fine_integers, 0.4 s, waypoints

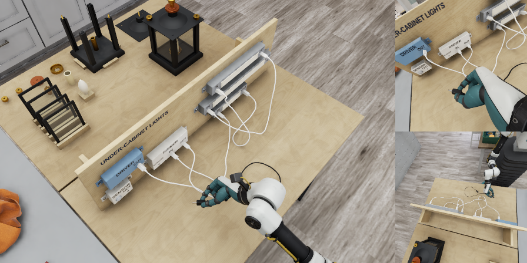R 496 -203 116, 32 72 -61, 74 -59 -31, 1, tips 16 35 124, 16 58 125, 7 45 63, -10 43 56, -22 42 51. Base. Camera 237 95 1058, 39 -41 -82, -73 -69 0
49561,-20311,11567,-22043,-8687,-8317,127,1641,3544,12446,1596,5848,12542,661,4494,6275,-1009,4319,5595,-2203,4214,5087,0,0,0

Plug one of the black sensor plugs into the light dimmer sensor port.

49550,-20945,11456,-21972,-8653,-8338,8,1735,4596,12132,1713,4820,12236,658,4496,6266,-1019,4341,5573,-2147,4175,5085,-43,-181,-1
